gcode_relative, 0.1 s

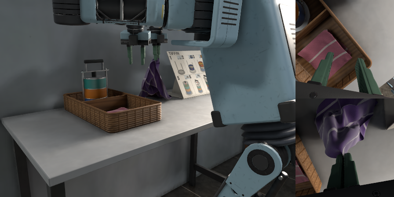R 522 -49 238, 0 -3 -100, -6 -100 3, 2. L 393 182 238, 18 -18 -97, -81 -59 -4, 40. Base. Camera -379 793 304, 74 -64 -22, -66 -76 0

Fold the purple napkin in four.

T1 G91 G1 X0.7 Y-5.0 Z29.0 A-0.3 B-0.3 C-4.3 S0.0
T2 G91 G1 X5.1 Y-20.8 Z5.4 A-3.9 B-3.4 C1.9 S40.0
